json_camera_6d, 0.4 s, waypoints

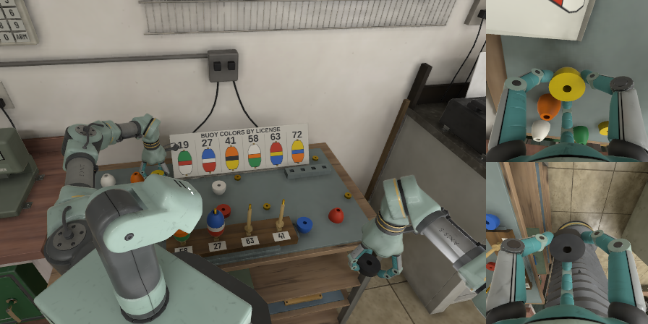R 313 253 753, -3 77 63, -28 60 -75, 48, tips 0 -32 146, 28 16 146, -28 16 146. L -350 55 1243, -4 77 63, 84 36 -40, 48, tips 0 32 146, 27 -16 146, -28 -16 145. Base. Camera 890, 3 -77 -63
{"right": {"position": [0.313, 0.253, 0.753], "rotation": [0.960, 0.199, -0.196, -0.277, 0.603, -0.748], "gripper": 0.048, "thumb": [0.000, -0.032, 0.146], "index": [0.028, 0.016, 0.146], "middle": [-0.028, 0.016, 0.146]}, "left": {"position": [-0.350, 0.055, 1.243], "rotation": [0.539, -0.518, 0.665, 0.842, 0.364, -0.399], "gripper": 0.048, "thumb": [0.000, 0.032, 0.146], "index": [0.027, -0.016, 0.146], "middle": [-0.028, -0.016, 0.145]}, "base": [0.000, 0.000, 0.000]}

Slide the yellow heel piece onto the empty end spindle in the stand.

{"right": {"position": [0.313, 0.253, 0.753], "rotation": [0.960, 0.200, -0.195, -0.277, 0.604, -0.747], "gripper": 0.033, "thumb": [0.000, -0.013, 0.139], "index": [0.004, 0.003, 0.135], "middle": [-0.005, 0.001, 0.135]}, "left": {"position": [-0.300, 0.030, 1.188], "rotation": [0.539, -0.518, 0.664, 0.842, 0.365, -0.398], "gripper": 0.033, "thumb": [0.000, 0.006, 0.135], "index": [-0.004, 0.002, 0.129], "middle": [0.004, 0.002, 0.128]}, "base": [0.000, 0.000, 0.000]}
